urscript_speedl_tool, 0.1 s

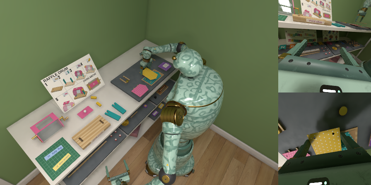R 104 1050 1182, 0 100 0, 70 0 72, 99. L -101 1157 378, -36 7 93, 93 4 36, 110. Base. Camera 1132, 3 75 66, 100 -4 0

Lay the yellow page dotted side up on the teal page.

speedl(in_tool([-0.074, -0.021, -0.007, 0.05, 0.00, -1.81]), a=5) # right
rq_move(43) # right
speedl(in_tool([0.000, 0.000, 0.000, 0.00, 0.00, 0.00]), a=5) # left
rq_move(0) # left
set_base([0.000, 0.000, 0.00])
